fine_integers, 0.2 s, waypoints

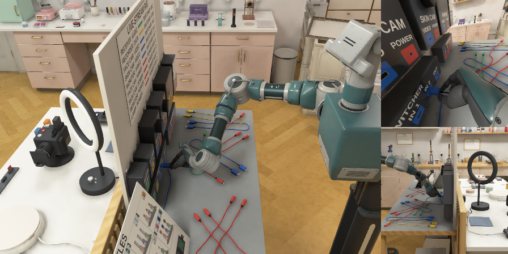R 628 -146 53, 72 -4 -70, -4 -100 1, 2, tips 15 34 124, 16 58 126, 6 43 74, -10 40 66, -22 40 59. Base. Camera 433 865 972, 9 -81 -58, -100 -9 -3
62821,-14645,5251,28715,-598,12141,197,1542,3373,12437,1621,5811,12594,575,4331,7398,-979,3985,6638,-2173,3957,5928,0,0,0

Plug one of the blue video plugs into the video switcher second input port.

62948,-14642,5183,28717,-592,12133,0,1442,3773,12437,1621,5211,12594,617,4291,7370,-983,3985,6651,-2159,3960,5932,4,0,0
